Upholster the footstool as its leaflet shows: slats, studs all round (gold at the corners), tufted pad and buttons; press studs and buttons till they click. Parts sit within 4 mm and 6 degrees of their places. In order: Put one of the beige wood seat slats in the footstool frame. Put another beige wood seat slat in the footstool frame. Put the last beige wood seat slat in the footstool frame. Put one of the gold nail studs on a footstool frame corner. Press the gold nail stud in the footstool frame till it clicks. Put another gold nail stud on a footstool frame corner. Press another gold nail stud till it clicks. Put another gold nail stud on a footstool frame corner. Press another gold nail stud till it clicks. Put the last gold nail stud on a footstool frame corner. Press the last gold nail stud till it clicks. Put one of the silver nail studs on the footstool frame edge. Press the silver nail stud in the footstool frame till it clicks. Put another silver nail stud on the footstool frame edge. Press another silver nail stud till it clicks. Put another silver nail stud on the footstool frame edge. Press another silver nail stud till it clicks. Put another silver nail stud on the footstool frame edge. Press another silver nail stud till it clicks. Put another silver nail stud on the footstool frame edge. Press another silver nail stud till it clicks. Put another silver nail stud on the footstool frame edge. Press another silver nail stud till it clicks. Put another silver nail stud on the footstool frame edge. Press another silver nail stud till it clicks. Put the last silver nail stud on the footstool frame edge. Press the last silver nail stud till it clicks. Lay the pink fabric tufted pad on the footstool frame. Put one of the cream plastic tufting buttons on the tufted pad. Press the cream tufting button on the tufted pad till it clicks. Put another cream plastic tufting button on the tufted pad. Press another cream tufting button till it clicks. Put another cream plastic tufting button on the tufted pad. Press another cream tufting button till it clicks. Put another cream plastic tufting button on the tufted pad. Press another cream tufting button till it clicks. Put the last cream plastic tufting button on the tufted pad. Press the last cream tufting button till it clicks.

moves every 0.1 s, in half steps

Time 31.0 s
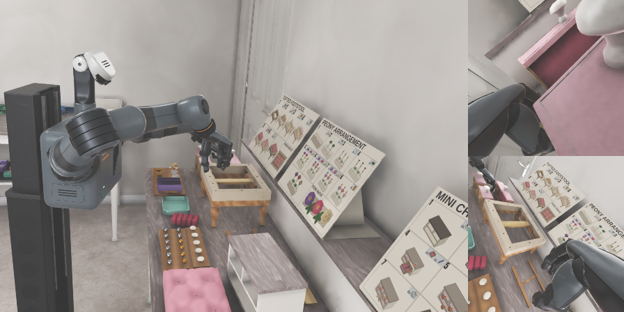C518 R495610564500600500574500567042t517517624i526576625m506576625r487540567e431563469 L491682765503600498400503500035t516481624i526428625m506432625r487460567e409627701

Lt501486497i499509498m500503498r500500498
Lt502478495i499512497m500506497r500500497
Lt502478495i499512497m500508497r500500497
Lr500500497
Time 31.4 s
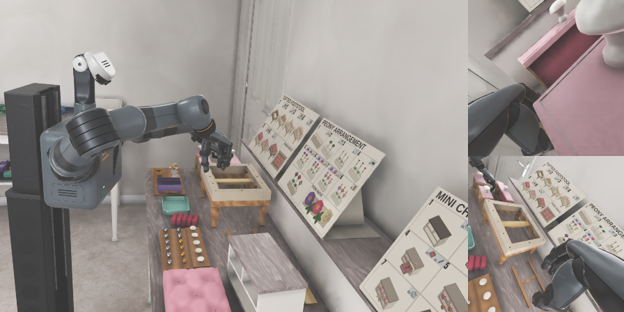C518 R495610564500600500574500567042t517517624i526576625m506576625r487540567e431563469 L491682765503600498400503500031t516478623i526430625m506432624r487460564e409627701

L497496499r500500497
L497478499m500509497r500500497
R500500500 L498456501r500500497
L500440500e489468510
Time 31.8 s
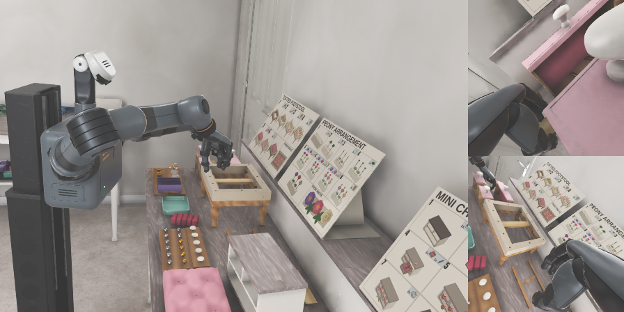C518 R495610565500600500574500567042t517517624i526576625m506576625r487540567e431563469 L490677765502600498400502500031t516478623i526430625m506432624r487460560e408625702

L500434500r500499497
L500432500
L502430499500502500500
L503422496500506500500t503480495r500499499
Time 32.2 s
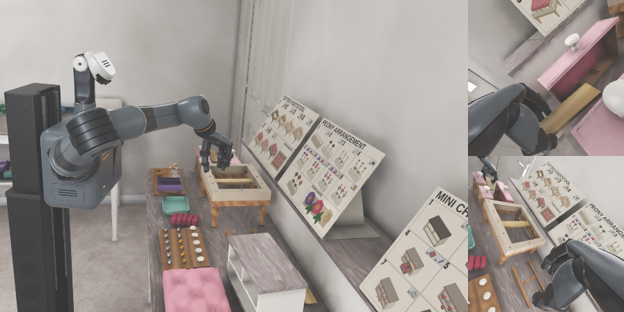C518 R495610564500600500574500567042t517517624i526576625m506576625r487540567e431563469 L491663765502600498400502500031t516478623i526430625m506432624r487459558e406619704

L502412492501514502500
L503400489501524502500
L507398478501530502500
L511406465502534504500
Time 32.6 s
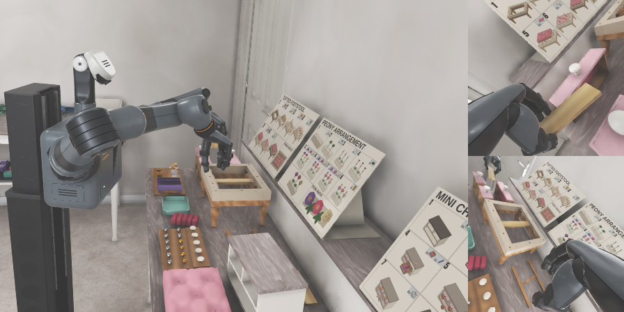C518 R495610564500600500574500567042t517517624i526576625m506576625r487540567e431563469 L491643762501600499401501516031t516478623i526430625m506432624r487458557e411610704

L514428445503538505500
L520454422502538504500e497486499
L524480404502536504500e480500504
L524498395504534503500
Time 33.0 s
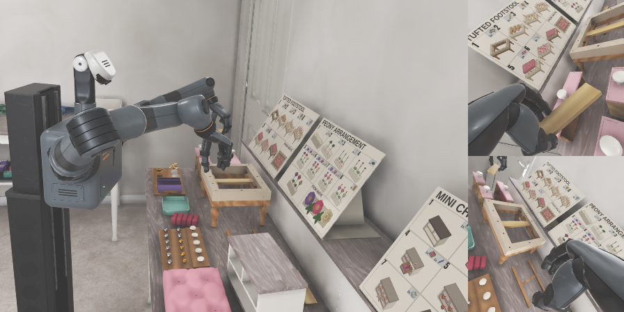C518 R495610564500600500574500567042t517517624i526576625m506576625r487540567e431563469 L495632747498600502409497542031t516478623i526430625m506432624r487458557e411606704

L528508390503536501500
L529510388501536502500
L529510388501534502500
L529510388503534501500e504510498
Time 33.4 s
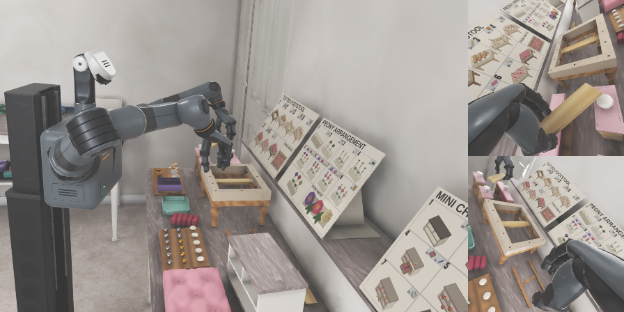C518 R495610564500600500574500567042t517517624i526576625m506576625r487540567e431563469 L501633724497600506423494564031t516478623i526430625m506432624r487458557e410610704

L527510388503534501500e512504498
L527508388501534502500e520504496
L529508388501534502500e528506494
L530508389502534499500e535506493
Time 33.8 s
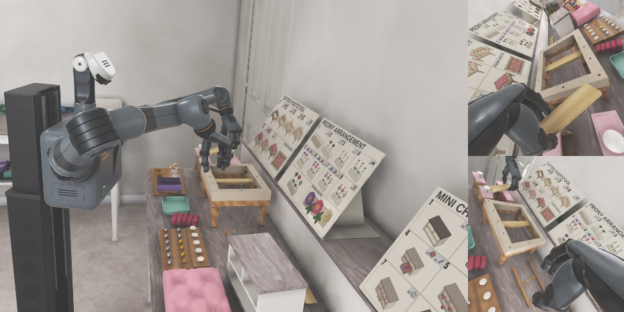C518 R495610564500600500574500567042t517517624i526576625m506576625r487540567e431563469 L507635700498600509442491581031t516478623i526430625m506432624r487458557e414610703

L529508388502534499500
L527508388503534501500
L526508391503534501500t504480495r500499499
L525508398503532501500
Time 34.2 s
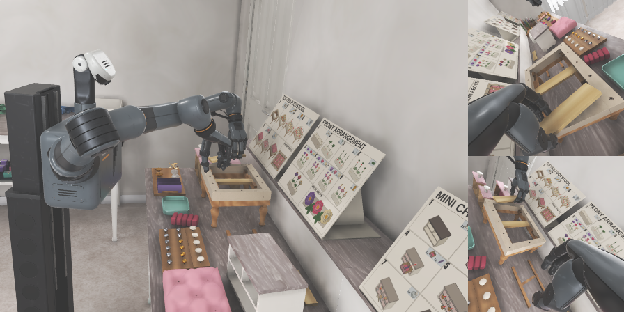C518 R495610564500600500574500567042t517517624i526576625m506576625r487540567e431563469 L514637677500599512465488593031t516478623i526430625m506432624r487458557e425613700

L520510417501526502500
L514514445500516500500
L506514472500508500500
L502508490
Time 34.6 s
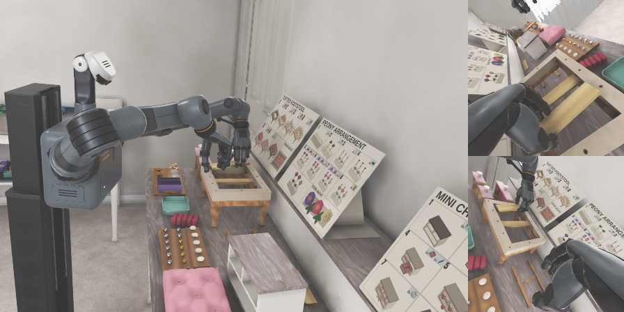C518 R495610564500600500574500567042t517517624i526576625m506576625r487540567e431563469 L517640664500599514478487597031t517478623i526430625m506432624r486457556e432617697

hold
L500500500499500498500
hold
hold
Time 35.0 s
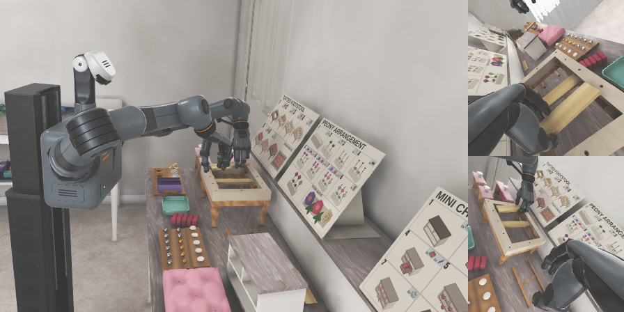C518 R495610564500600500574500567042t517517624i526576625m506576625r487540567e431563469 L517640663501599513478487597031t517478623i526430625m506432624r486457556e432617697

L503508501502514504500
L504516500503526505500
L504518498502520504500
L500514500501508502500
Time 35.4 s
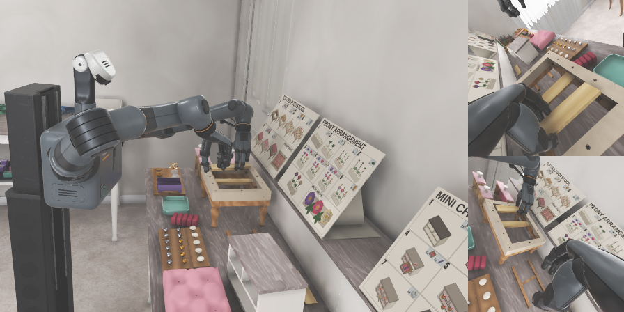C518 R495610564500600500574500567042t517517624i526576625m506576625r487540567e431563469 L518643663500599514490486599031t517478623i526430625m506432624r486457556e436618695

L496508500
L493504499
L497504499
L500506500499500503500
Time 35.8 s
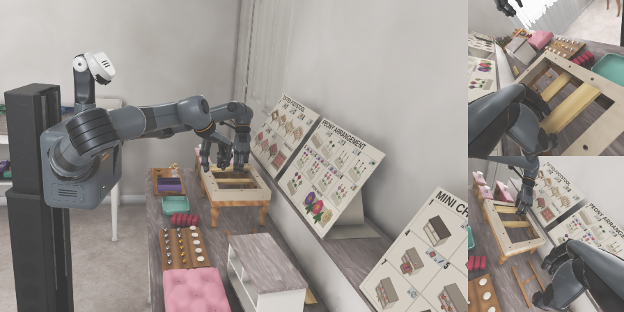C518 R495610564500600500574500567042t517517624i526576625m506576625r487540567e431563469 L517644663500599515491486599031t517478623i526430625m506432624r486457556e435619695

L502514499499500507500
L503518501498500510500
L503520501498500508500t502480495
L502516499498500505500
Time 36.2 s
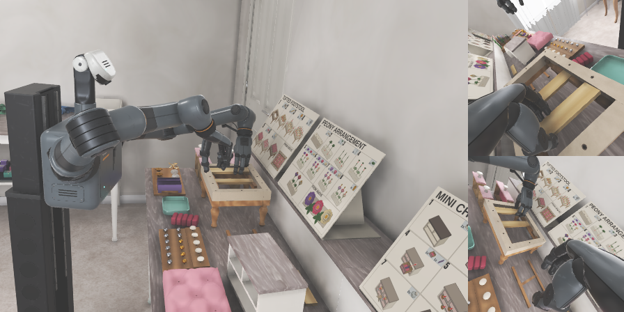C518 R495610564500600500574500567042t517517624i526576625m506576625r487540567e431563469 L517648664495599513492487599031t517478623i526430625m506432624r486457556e437620693

L501510497
L503504496
L501504497492500498500
L499504503485500497500
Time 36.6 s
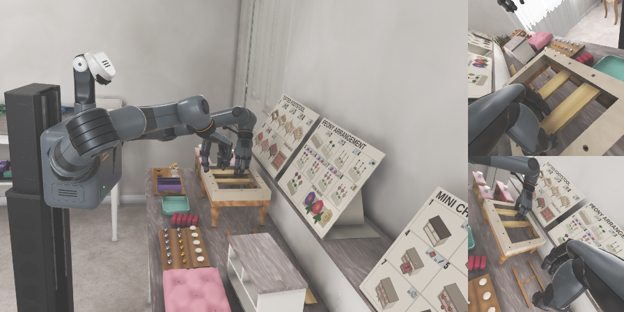C518 R495610564500600500574500567042t517517624i526576625m506576625r487540567e431563469 L518649663494599512492487599031t517478623i526430625m506432624r486457556e438621693

L497506504485500497500
L499504503490500498500
hold
hold
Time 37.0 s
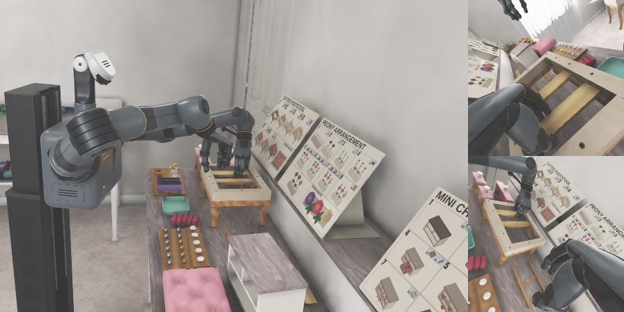C518 R495610564500600500574500567042t517517624i526576625m506576625r487540567e431563469 L517650663495600503492497600031t517478623i526430625m506432624r486457556e436622693

hold
L500500500
Lt501485497i499509498m500506498
Lt500495499i500503499m500502499
Lt500501500i500499500m500499500
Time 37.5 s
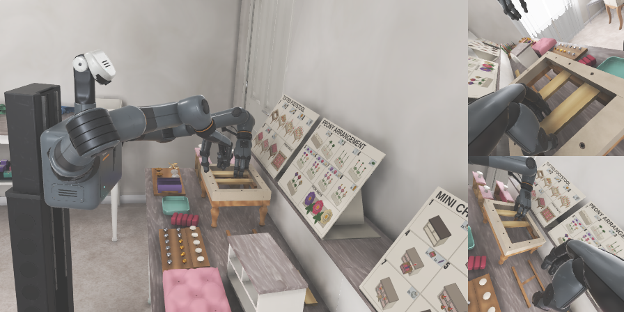C518 R495610564500600500574500567042t517517624i526576625m506576625r487540567e431563469 L517651663495600503492496600032t516479623i526429625m506432624r486457556e436622693

Lt500501500i500499500m500499500
Lt500501500i500498500m500498500
Lt500502500i500498500m500498500
Lt500504500i500495500m500494500r500501502
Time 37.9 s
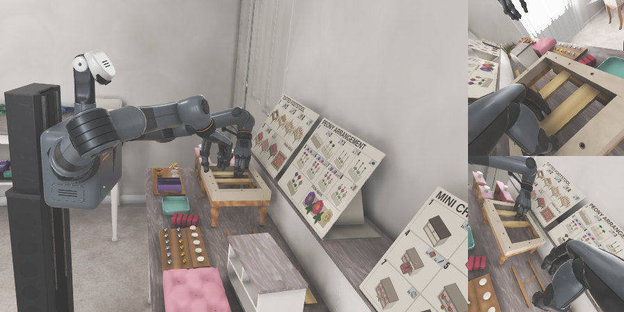C518 R495610564500600500574500567042t517517624i526576625m506576625r487540567e431563469 L517651663495600503492496600037t516481623i526427625m506429624r486457556e436622693

Lr500501505
Lt501501500i500498500r500501505
Lr500501505
L500498500r500501505
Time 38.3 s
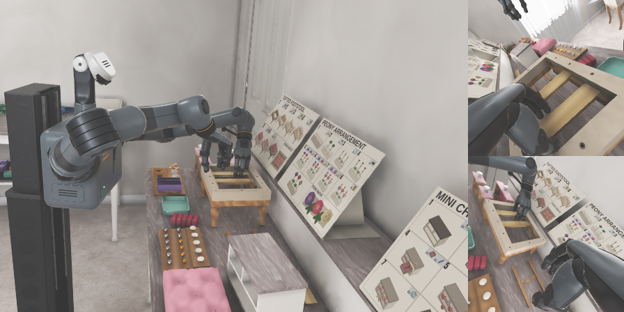C518 R495610564500600500574500567042t517517624i526576625m506576625r487540567e431563469 L517650663495600503492496600043t517484623i526424625m506424624r487458561e436622693

L500486500t500499500r500501505
L500472500
L500462500
L498464501
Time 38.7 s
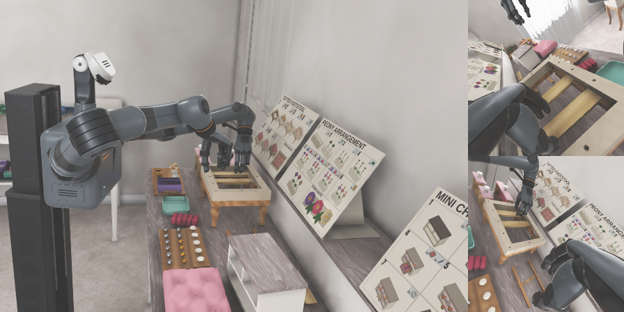C518 R495610564500600500574500567042t517517624i526576625m506576625r487540567e431563469 L517644663496600503492496600042t517483623i526424625m506424624r487459566e437621693

L500488500e499488503
L500512500
L500516500
L500508500
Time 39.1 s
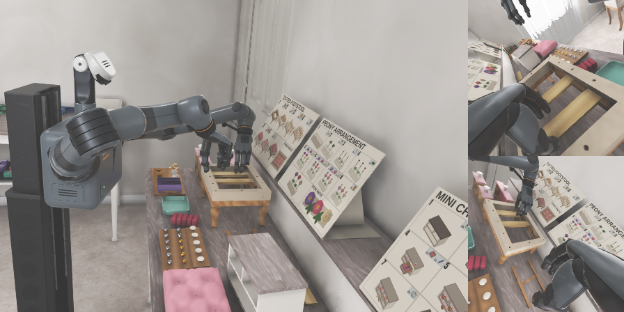C518 R495610564500600500574500567042t517517624i526576625m506576625r487540567e431563469 L518645663495600503492496600042t517483623i526424625m506424624r487459566e437620694

hold
hold
hold
R500494500e498490501 L498494501e498496501
R500482500e498480501 L500482500e498484501
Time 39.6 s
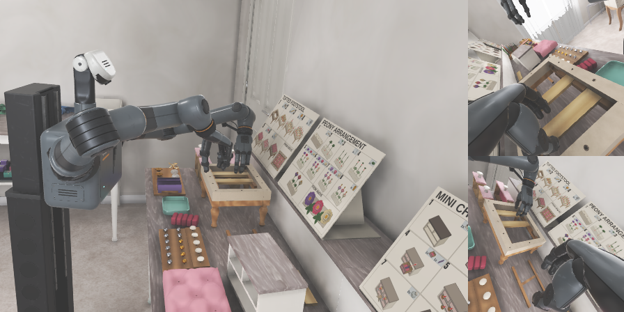C518 R495610564500600500574500567042t517517624i526576625m506576625r487540567e431562469 L517645663495600503492496600042t517483623i526424625m506424624r487459566e437619694

R500470500e500470500 L499470498e498472501
R499462498e500462500 L499460498e498462501
R499452498e500458500 L500452500e500456500
R500446500e500456500 L500446500e502454499
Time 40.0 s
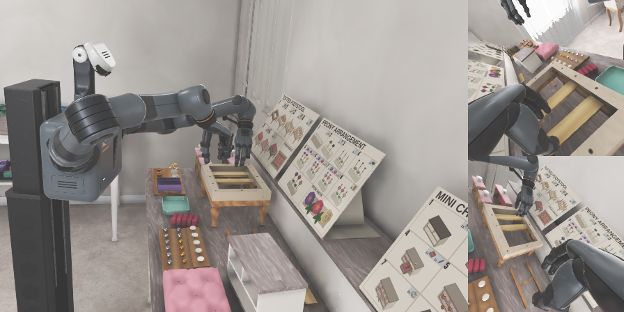C518 R495601564500600500574500567042t517517624i526576625m506576625r487540567e431554469 L517637663495600503492496600042t517483623i526424625m506424624r487459566e437612694

R500452500e500456500 L500452500e500456500
R498456501e500456500 L500456500e498458501
R498458501e500458500 L498458501e498458501
R500458500e500458500 L500458500e498458501
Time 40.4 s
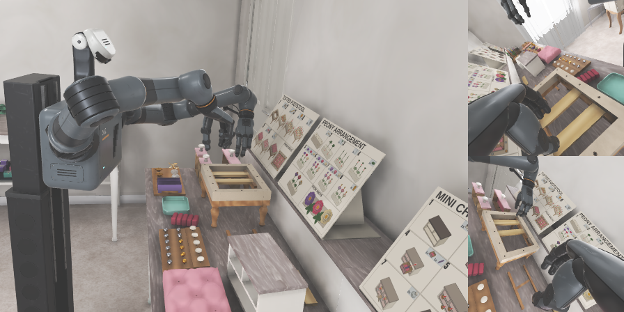C518 R495591564500600500574500567042t517517624i526576625m506576625r487540567e431545469 L517627663495600503492496600042t517483623i526424625m506424624r487459566e437602694

R500460500e500460500 L500460500e500460500
R500462500e500460500 L500462500e500462500
R500460500e500460500 L500460500e498462501
R500462500e500460500 L500462500e498462501
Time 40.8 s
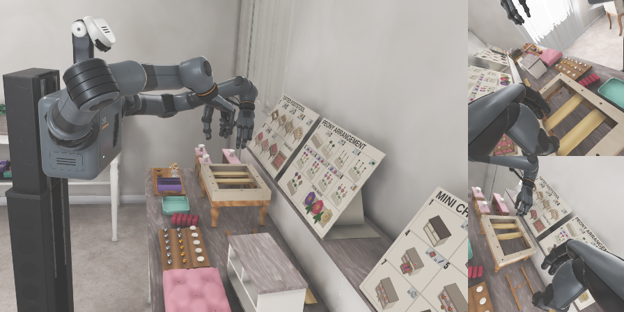C518 R495582564500600500574500567042t517517624i526576625m506576625r487540567e431536469 L517618663495600503492496600042t517483623i526424625m506424624r487459566e437594694

R500462500e500460500 L500460500e498460501
R500460500e500460500 L500460500e498460501
R500460500e500460500 L500460500e498462501
R499462498e500462500 L500462500e498462501
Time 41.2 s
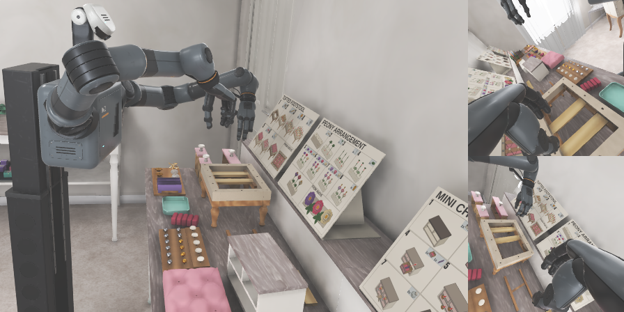C518 R495574564500600500574500567042t517517624i526576625m506576625r487540567e431528470 L517609663496600503492496600042t517483623i526424625m506424624r487459566e437585694

R499462498e500462500 L500462500e500462500
R500462500e500462500 L500462500e500462500
R500464500e502462499 L499464498e498464501
R500472500e502462499 L500472500e496464500
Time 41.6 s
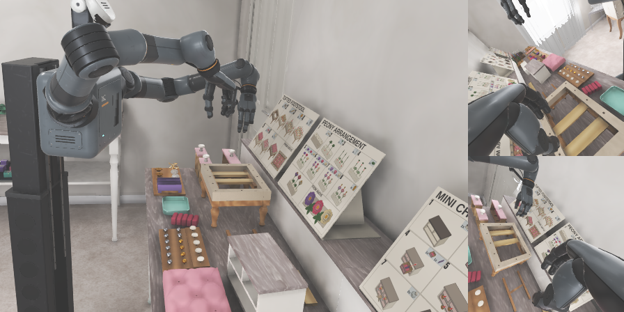C518 R495566564500600500574500567042t517517624i526576625m506576625r487540567e431519469 L517601663495600503492496600042t517483623i526424625m506424624r487459566e437577694

R500482500e502474499 L500484500e496476500
hold
hold
R500500500
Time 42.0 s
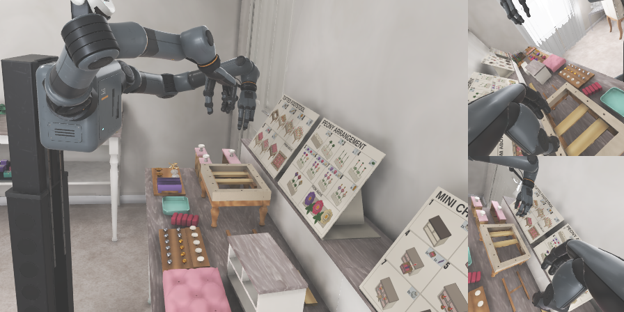C518 R495564564500600500574500567042t517517624i526576625m506576625r487540567e431516469 L517600663495600503492496600042t517483623i526424625m506424624r487459566e437574694

L500496500 B500500506
B500500517
B500500533
R498498505 L498500505 B500500548
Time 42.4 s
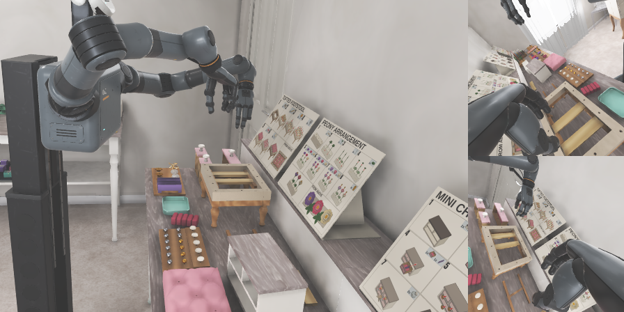C518 R495564569500600500571500571042t517517624i526576625m506576625r487540567e436516472 L513599669495600503488496599042t517483623i526424625m506424624r487459566e432574696

B500500559
L497500506 B500500567
B500500572
R498500501500498500500 L497498499 B500500574
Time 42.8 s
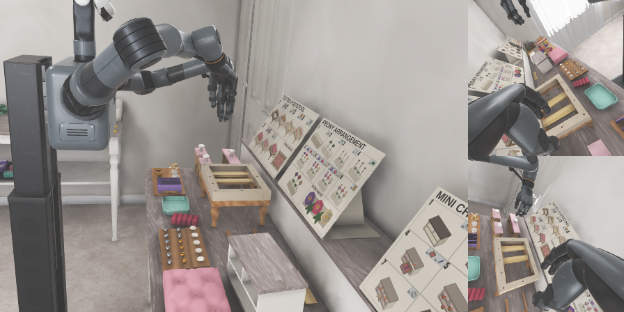C518 R495564592500600500556500583042t517517624i526576625m506576625r487540567e455516485 L493599694495600502469496595042t517483623i526424625m506424624r487459566e408573704

B500500573
B500500569
B500500562
R501498497 B500500553
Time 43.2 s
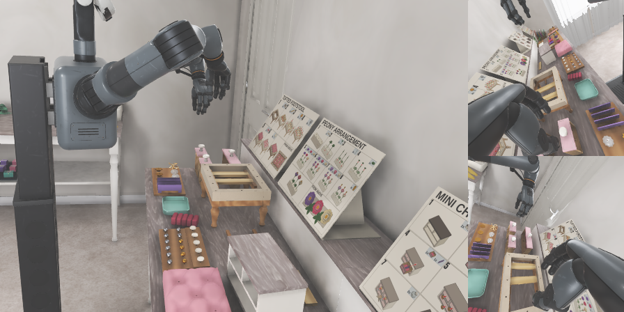C518 R489564616500600500537500593042t517517624i526576625m506576625r487540567e473516503 L466599715495600501450497587042t517483623i526424625m506424624r487459566e381573708

B500500539
L503498496 B500500525
R502500495 L504498495500500500500 B500500511
R503500494500502500500 L506500494
